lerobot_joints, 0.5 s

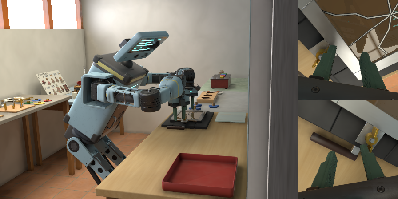R joints 117 26 -79 108 -92 98 -50, 462 -68 63, 0 2 -100, 74 67 2, 40. L joints 111 48 -71 117 -93 102 20, 463 217 60, 0 0 -100, -73 -68 0, 40. Torso joints 332. Base. Camera 853 -1860 533, -29 94 -19, 96 29 -4
{"right_j1.pos": 117.0, "right_j2.pos": 25.5, "right_j3.pos": -79.4, "right_j4.pos": 107.9, "right_j5.pos": -91.8, "right_j6.pos": 98.1, "right_j7.pos": -50.1, "right_grip.pos": 36, "left_j1.pos": 110.5, "left_j2.pos": 48.1, "left_j3.pos": -71.5, "left_j4.pos": 116.6, "left_j5.pos": -92.8, "left_j6.pos": 102.2, "left_j7.pos": 19.6, "left_grip.pos": 36, "t1.pos": 332.3, "forward.pos": 0.0, "left.pos": 0.0, "turn_left.pos": 0.0}

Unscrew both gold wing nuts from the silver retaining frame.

{"right_j1.pos": 117.5, "right_j2.pos": 18.1, "right_j3.pos": -79.8, "right_j4.pos": 101.1, "right_j5.pos": -92.5, "right_j6.pos": 98.3, "right_j7.pos": -41.6, "right_grip.pos": 36, "left_j1.pos": 109.8, "left_j2.pos": 53.8, "left_j3.pos": -70.3, "left_j4.pos": 115.4, "left_j5.pos": -93.0, "left_j6.pos": 101.6, "left_j7.pos": 4.9, "left_grip.pos": 36, "t1.pos": 332.2, "forward.pos": 0.1, "left.pos": -0.1, "turn_left.pos": 0.0}
